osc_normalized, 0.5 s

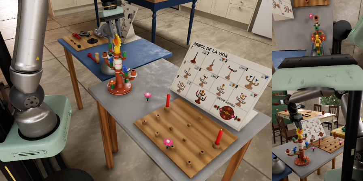R 392 327 1124, 14 -23 -96, -85 -53 0, 29. Base. Camera 372 -649 1514, 9 79 -60, 99 -12 -1

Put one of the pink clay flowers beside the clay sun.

[0.114, -0.311, 0.095, 0.015, -0.001, 0.001, 0.48, 0.000, 0.000, 0.000]
